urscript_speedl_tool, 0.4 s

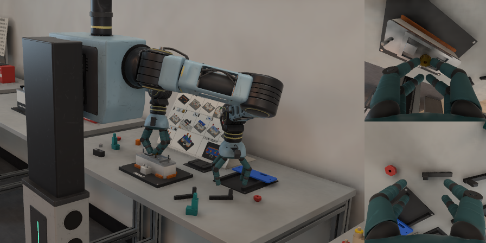R 177 540 1382, 0 100 0, -100 0 -9, 70, tips 19 -43 131, 19 43 131, -19 43 131, -19 -43 131. L -84 508 1559, -7 98 -20, 95 1 -30, 16, tips 18 16 131, 19 -16 131, -19 -10 129, -19 9 129. Base. Camera 1422, 1 25 97, 100 -4 0

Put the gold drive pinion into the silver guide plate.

speedl(in_tool([0.000, 0.000, 0.000, 0.00, 0.00, 0.00]), a=5) # right
rq_move(94) # right
set_thumb([0.000, 0.000, 0.000]) # right
set_index([0.000, 0.000, 0.000]) # right
set_middle([0.000, 0.000, 0.000]) # right
set_ring([0.000, 0.000, 0.000]) # right
speedl(in_tool([0.004, 0.001, 0.022, 0.00, 0.00, 0.00]), a=5) # left
rq_move(252) # left
set_thumb([0.000, 0.000, 0.000]) # left
set_index([0.000, 0.000, 0.000]) # left
set_middle([0.000, 0.000, 0.000]) # left
set_ring([0.000, 0.000, 0.000]) # left
set_base([0.000, 0.000, 0.000])
